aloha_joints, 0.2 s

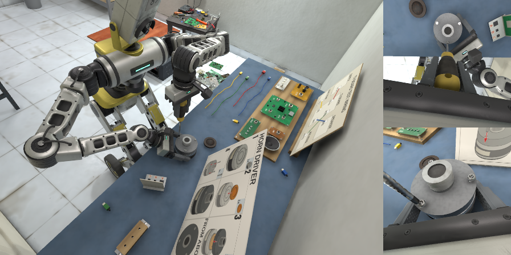R joints 83 55 -102 129 -152 31 58, 440 -51 804, 57 66 -50, 76 -65 0, 92. L joints 116 1 -82 73 -67 105 -108, 400 -55 996, 0 0 -100, -7 -100 0, 32. Torso joints 239. Base. Camera 749 -440 1538, -39 51 -77, 71 69 10
[2.020, 0.023, -1.435, 1.273, -1.170, 1.830, -1.881, 0.29, 1.452, 0.966, -1.772, 2.259, -2.660, 0.548, 1.008, 0.84, 0.239, 0.000, 0.000, 0.000]

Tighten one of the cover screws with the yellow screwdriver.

[2.054, 0.024, -1.484, 1.269, -1.125, 1.796, -1.374, 0.16, 1.453, 0.966, -1.772, 2.259, -2.660, 0.549, 1.008, 0.80, 0.239, 0.000, 0.000, 0.000]
